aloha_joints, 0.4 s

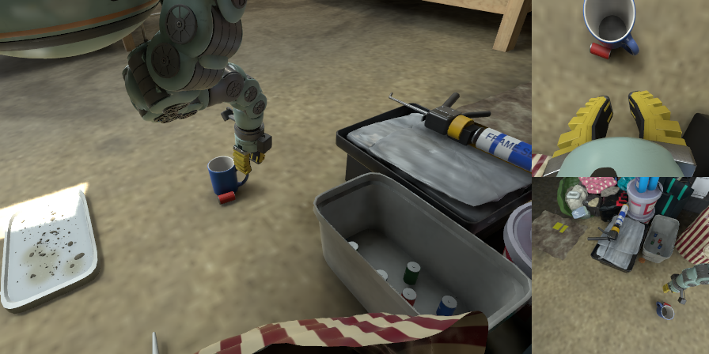R joints -83 -7 -30 30 -45 -28 79, 186 204 156, -12 11 -99, 40 91 6, 25. Torso joints 59. Camera 445 -448 658, -25 74 -62, 96 26 -8
[-1.446, -0.128, -0.527, 0.524, -0.783, -0.482, 1.386, 0.29, 0.059]

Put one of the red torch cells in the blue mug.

[-1.298, -0.176, -0.525, 0.475, -0.632, -0.386, 1.579, 0.73, 0.060]
